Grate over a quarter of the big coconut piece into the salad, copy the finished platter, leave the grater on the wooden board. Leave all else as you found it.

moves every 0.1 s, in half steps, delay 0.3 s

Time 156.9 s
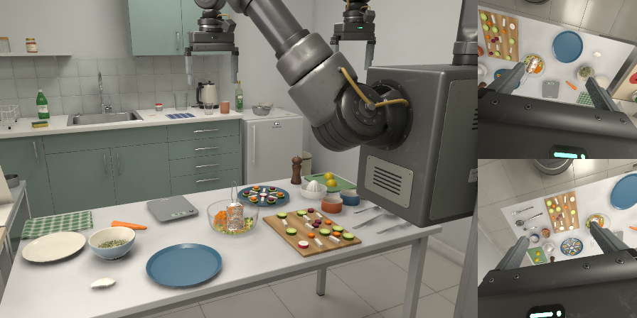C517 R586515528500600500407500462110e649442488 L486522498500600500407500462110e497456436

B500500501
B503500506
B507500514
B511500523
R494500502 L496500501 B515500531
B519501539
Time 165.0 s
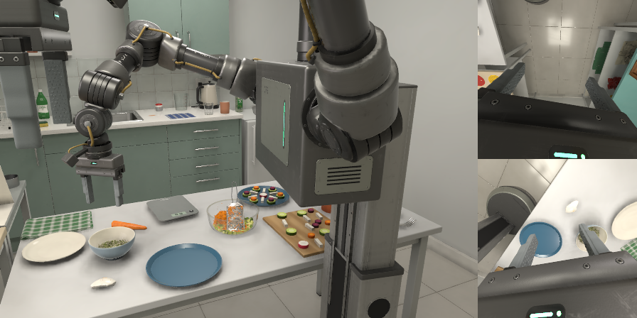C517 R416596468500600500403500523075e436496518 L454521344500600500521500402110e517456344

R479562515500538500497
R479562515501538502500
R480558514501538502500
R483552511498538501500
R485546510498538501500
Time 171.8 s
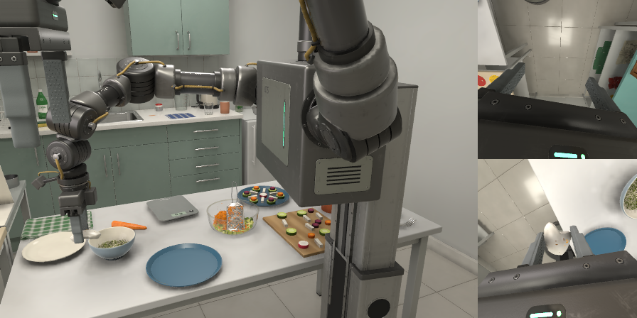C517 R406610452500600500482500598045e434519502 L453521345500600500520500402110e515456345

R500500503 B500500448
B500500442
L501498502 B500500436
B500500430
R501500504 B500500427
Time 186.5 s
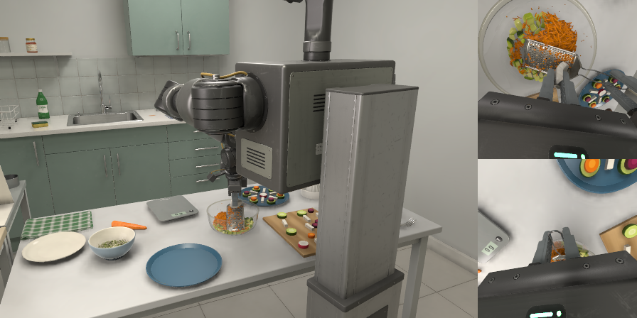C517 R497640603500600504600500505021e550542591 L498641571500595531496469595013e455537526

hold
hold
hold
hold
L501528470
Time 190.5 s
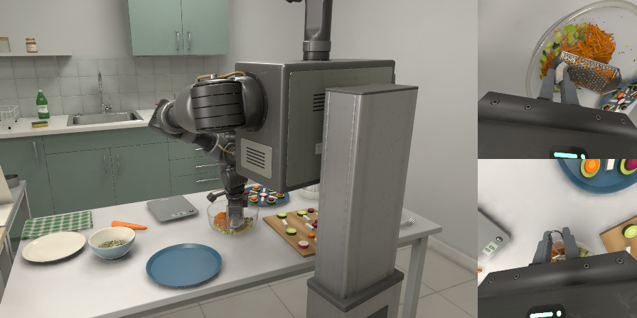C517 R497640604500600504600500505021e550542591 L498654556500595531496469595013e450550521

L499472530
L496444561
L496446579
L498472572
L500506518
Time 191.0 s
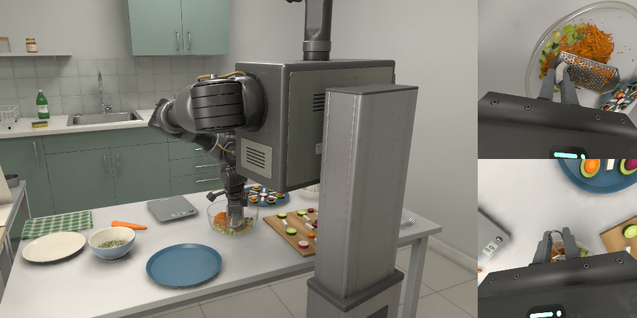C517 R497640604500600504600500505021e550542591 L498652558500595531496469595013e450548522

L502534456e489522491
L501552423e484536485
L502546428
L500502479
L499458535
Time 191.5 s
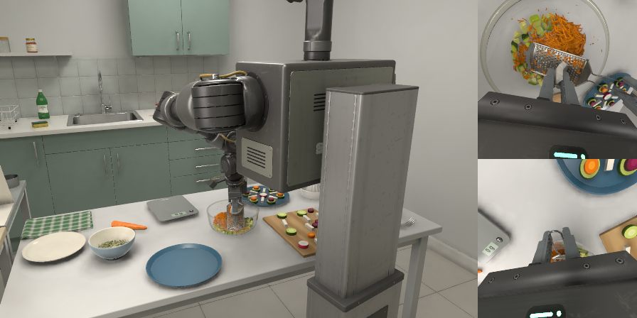C517 R497640604500600504600500504021e550542591 L498648567500595531496469595013e452545523

L498448572
L500470571
L499504517
L501534457e494522492
L502552425
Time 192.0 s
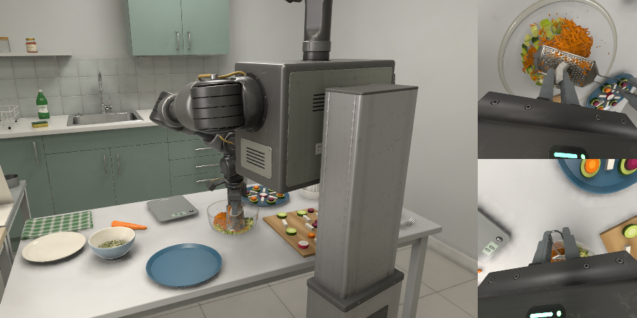C517 R497640604500600504600500505021e550542591 L498646567500595531496469595013e452544523

L503552424
L503536451
hold
L499506496
hold
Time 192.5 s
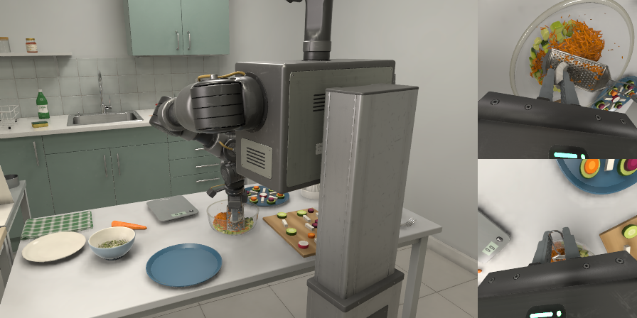C517 R497640604500600504600500505021e550542592 L498653559500595531496469595013e451549522

hold
L498474528
L495446559
L495448578e520454520
L497470571
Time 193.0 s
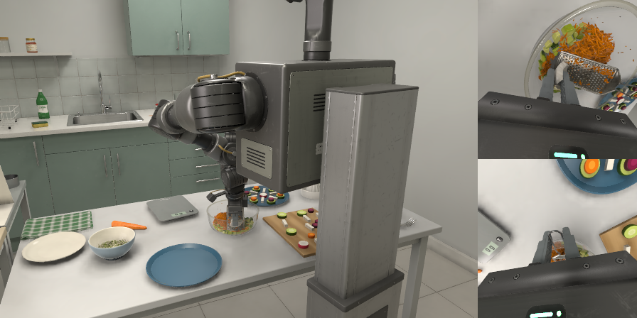C517 R497640604500600504600500505021e550542591 L498654557500595531496469595013e450550521

L500506516
L502534459
L503556424
L503556424
L501538452
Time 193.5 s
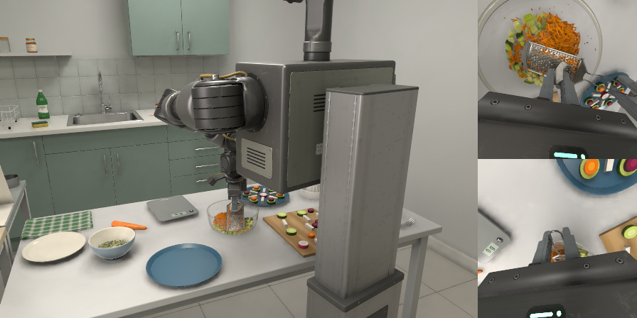C517 R497640604500600504600500504021e550542592 L498645571500595531496469595013e454543524

hold
L500508497
hold
hold
L498476525e509474511
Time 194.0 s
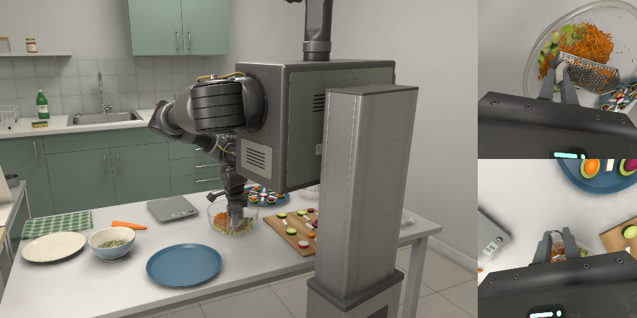C517 R497640604500600504600500505021e550542592 L498654557500595532496468595013e450551521

L497448555
L497448576
L498470572
L499504517
L502534459
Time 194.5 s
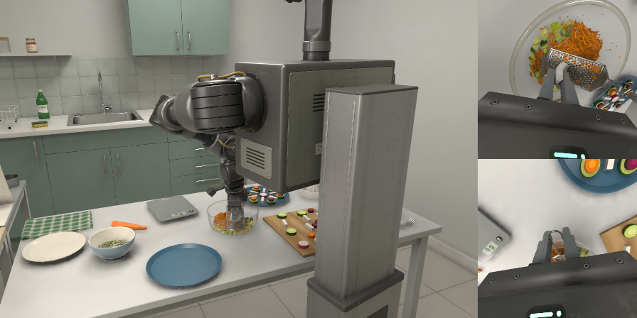C517 R497640604500600504600500505021e550542591 L498649563500595531496469595013e451546523

L502556425e483540483
L502558422e489544483
L501542449e492532488
hold
hold
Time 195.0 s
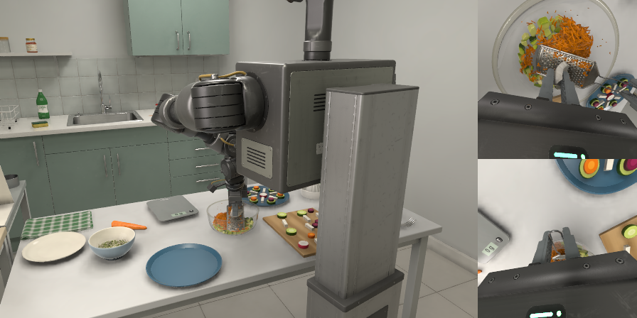C517 R497640604500600504600500504021e550542591 L498650563500595532496468595014e452547523

hold
hold
hold
R500498497 L500498497
hold
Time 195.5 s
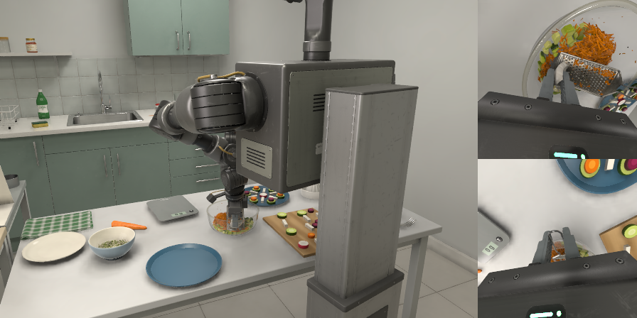C517 R497640604500600503600500505021e550542591 L498655557500595531496469595013e451551521

hold
hold
L498470528
L498444559
L498448578
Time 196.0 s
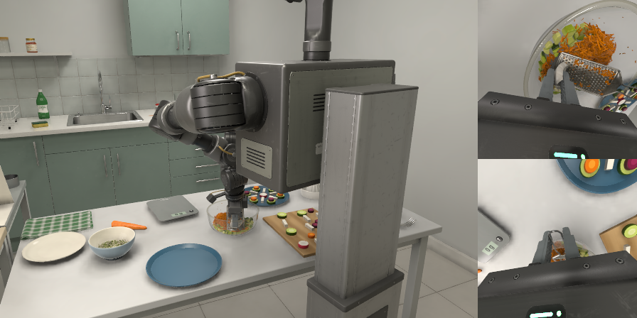C517 R497640603500600504600500505021e550542591 L498655557500595531496469595013e450551521

L498470572
L499506517e508502504
L502534456e494520492
L502552422
L503546429
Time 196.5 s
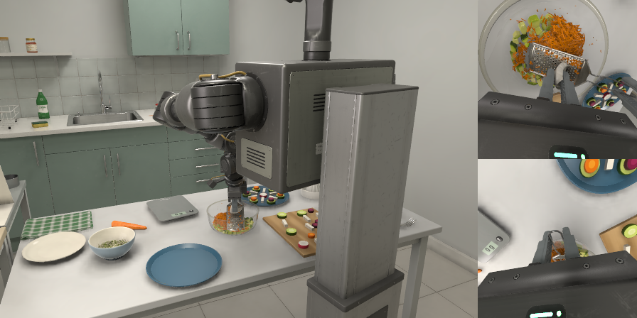C517 R497640604500600504600500505021e550542591 L498646571500595531496469595013e454544524

L499502480
L498456538
L498446575
L500468574
L500504518e514500507
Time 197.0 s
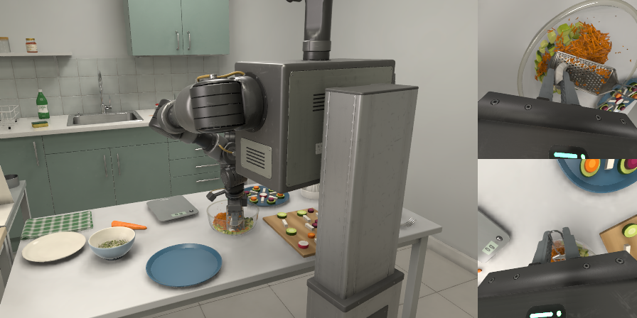C517 R497640603500600504600500505021e550542591 L498653559500595531496469595013e451549522

L502534456
L501552423
L502548428
L500504479
L498456538
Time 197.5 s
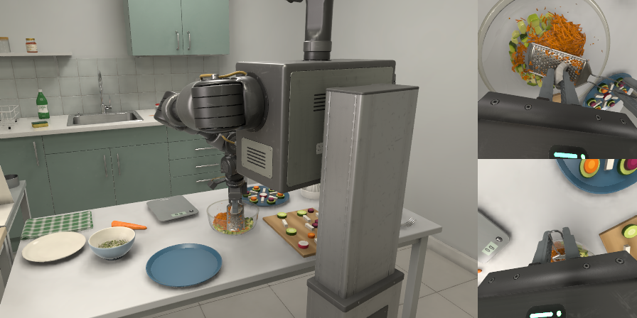C517 R497640604500600504600500505021e550542591 L498647569499595531496469595013e453546524

L497446574e520454520
L498468572e526474518
L500504518e512502505
L502534456e492524491
L502552425
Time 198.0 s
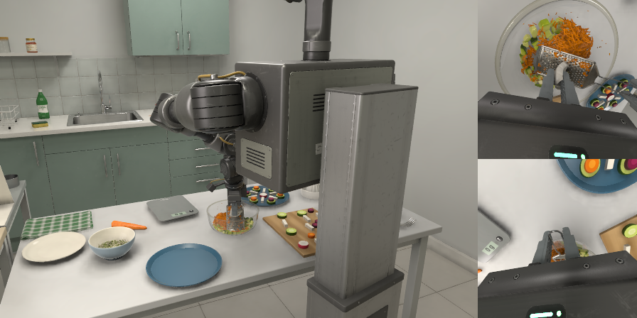C517 R497640603500600504600500505021e550542592 L498647567500595531496469595013e452545524

R499498498 L503546429
L502502480
L498456538
L497446574
L498470572
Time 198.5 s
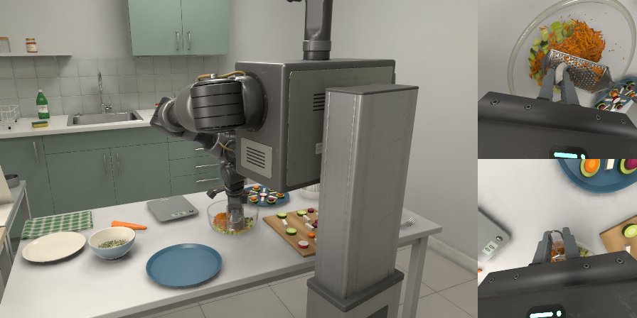C517 R497640603500600504600500505021e550542591 L498654559500595531496469595013e451550522

L500504518e514500507
L501532457
L502552425
L503552424
L503536451
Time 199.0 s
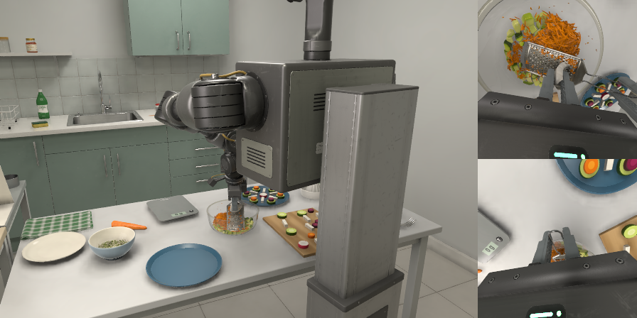C517 R497640604500600504600500505021e550542592 L498646571500595531496470595013e454544524

hold
hold
hold
hold
hold
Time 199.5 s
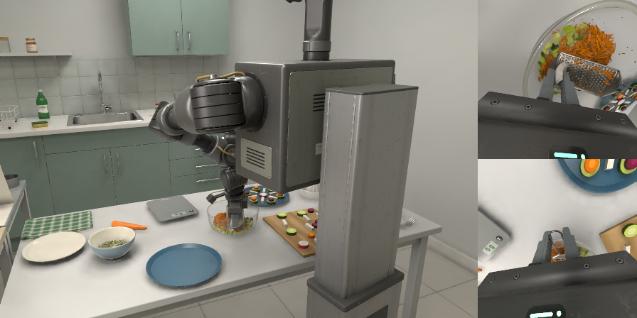C517 R497640603500600504600500505021e550542592 L498655557500595532496468595013e450552521

hold
R500502500
hold
hold
R500500500
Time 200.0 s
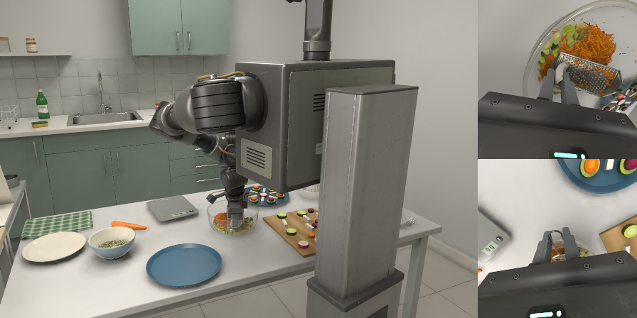C517 R497640603500600504600500505021e550542592 L498656557500595531496469595013e450552521

hold
L500498503
L499474527
L498446557e513454518
L495446575e521452522
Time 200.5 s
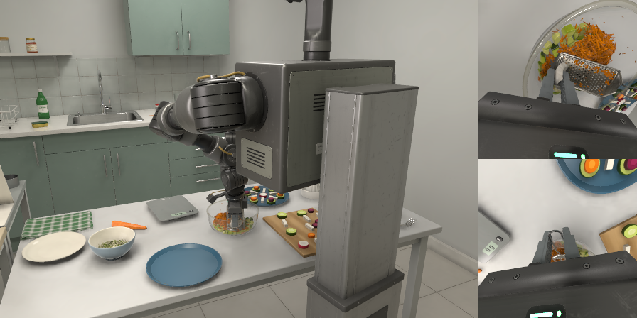C517 R497640604500600504600500505021e550542592 L498656557500595531496469595013e450552521

L498466575
L499502524
L502532462
L502554425
L501554423
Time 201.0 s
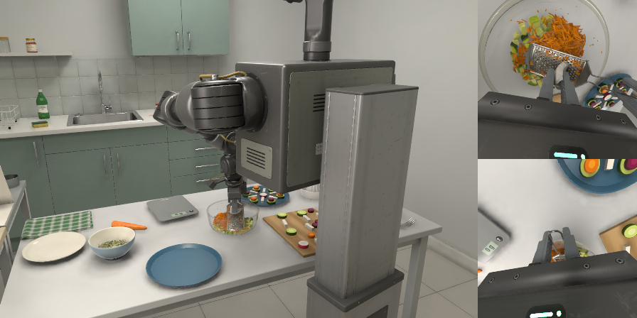C517 R497640604500600504600500505021e550542592 L498646571500595531496469595013e454544525

L501512473
L500462534e509462513
L498448572
L498466575
L498500523
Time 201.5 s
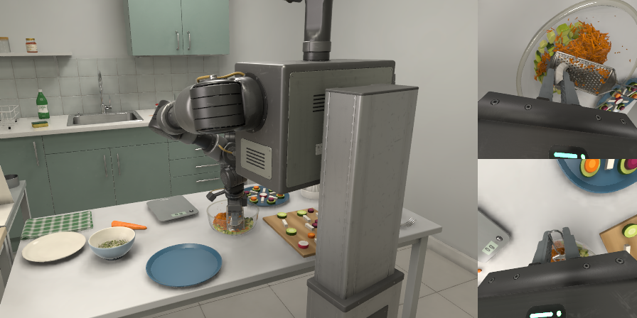C517 R497640603500600504600500505021e550542591 L498654559500595531496469595013e451550521

L500532460
L502552425
L502556422
L503540448e492530488
L502520480e500510497
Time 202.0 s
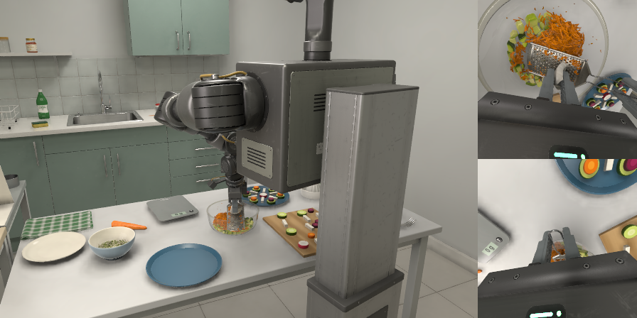C517 R497640604500600504600500504021e550542591 L498649568500595531496469595013e453546524

hold
hold
L500506497
L500496506
L499468533
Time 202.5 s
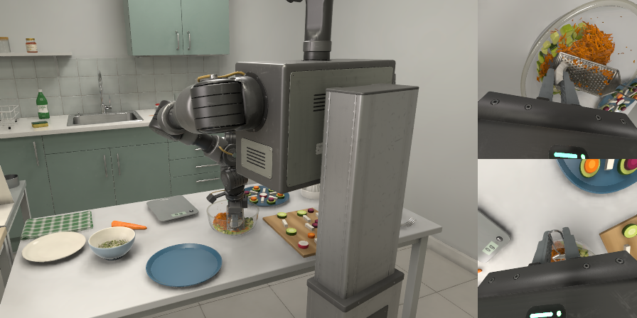C517 R497640604500600504600500504021e550542592 L498655558499595532496468595013e451551521

L498444562
L497450576
L498474565
L500512506e507506502
L503538451e488524489
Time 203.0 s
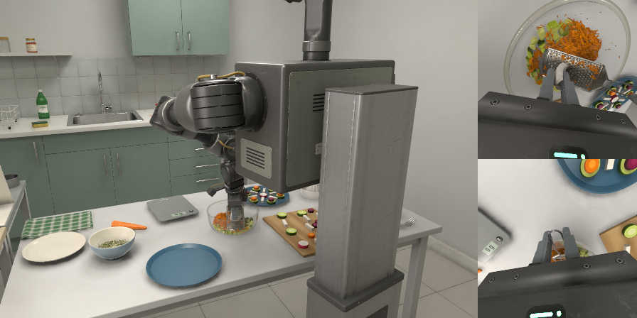C517 R497640604500600504600500505021e550542592 L498650564500595531496469595013e452547523

L504556421e482542481
L502544435e487536485
L499498490e497496500
L498456544
L497450576
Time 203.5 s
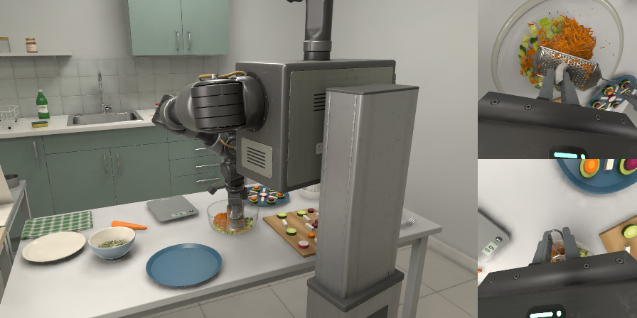C517 R497640604500600504600500505021e550542591 L498652563500595532496468595013e452548522

L498476562
L501510504
L501538449
L502556422e482542481
L503554426e487538485
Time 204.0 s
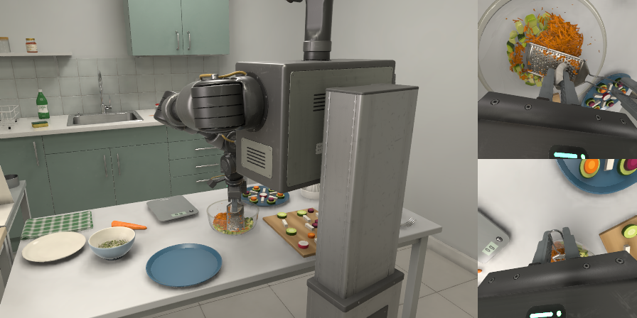C517 R497640604500600504600500505021e550542592 L498647572500595530496470595013e454544524

L502536456
hold
hold
hold
L500502503
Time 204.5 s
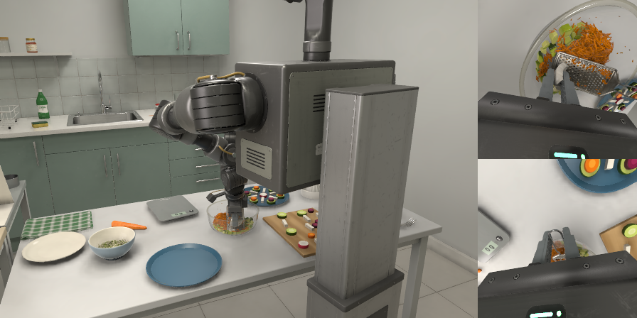C517 R497640603500600504600500505021e550542592 L498655558500595532496468595013e451551521

L499474527
L497446555
L495446575
L498468572
L500506518
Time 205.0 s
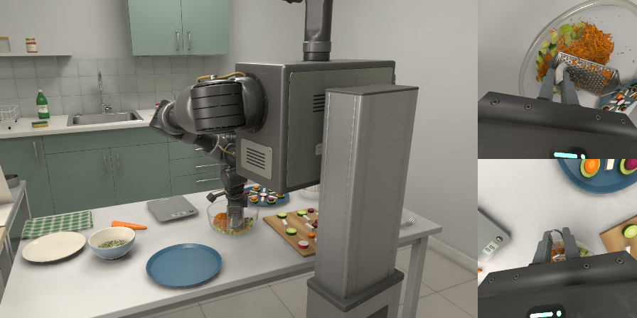C517 R497640603500600504600500505021e550542592 L498654560500595531496469595013e451550522

L502534456e492522491
L501554423e483536483
L503548429e487536485
L502506477
L500460537
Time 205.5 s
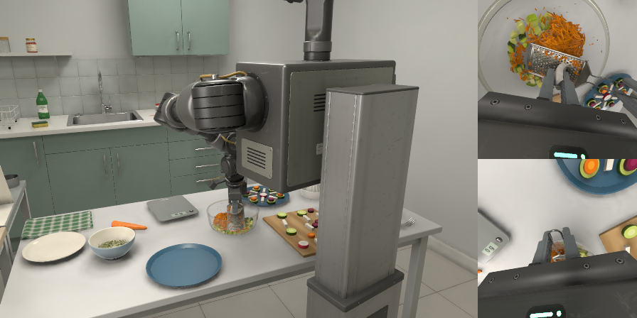C517 R497640604500600504600500504021e550542591 L498649568499595531496469595013e453546523

L497450574
L497470571
L499504517
L501532457e494522492
L502552425e483538483
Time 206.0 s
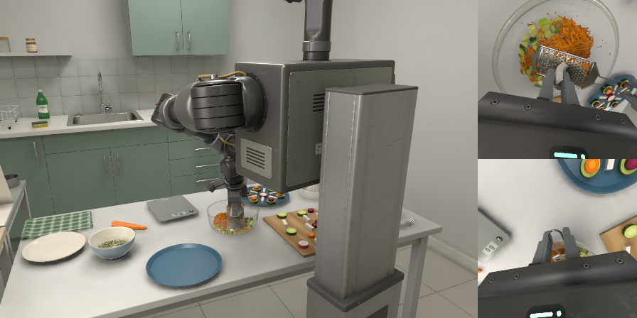C517 R497640604500600504600500505021e550542592 L498648568500595531496469595013e453545524

L503554424e484542482
L503538451e492530488
L502518480
hold
hold
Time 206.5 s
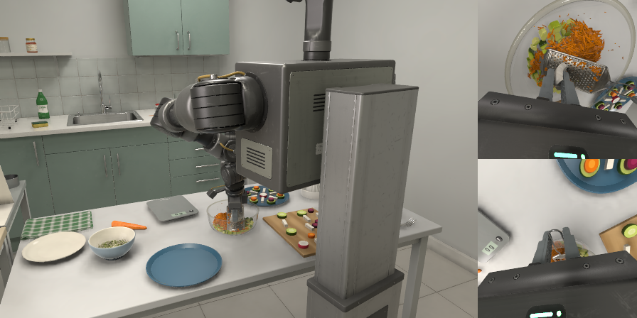C517 R497640603500600504600500505021e550542591 L498654560500595532496468595013e451550522

hold
L498474528
L497446558
L498444578
L498468572
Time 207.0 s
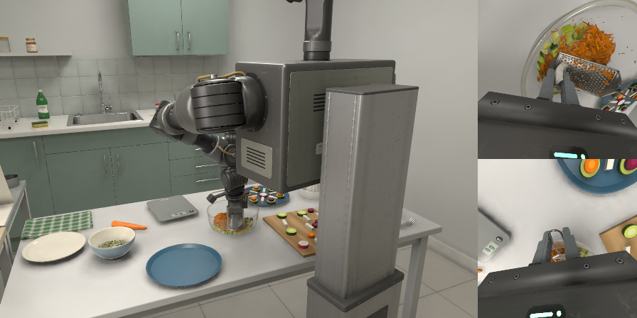C517 R497640604500600504600500505021e550542592 L498656557500595531496469595013e451551521

L500504518
L502534456e494522492
L502554422
L502550428
L499506480
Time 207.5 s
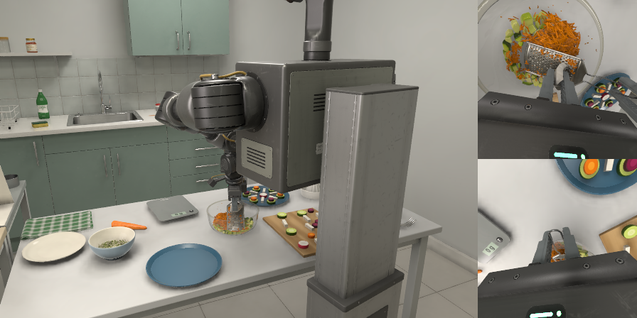C517 R497640604500600504600500504021e550542592 L498647572500595531496469595013e454545524

L498460538
L498448575
L500468571e526472518
L500504518
L501534457
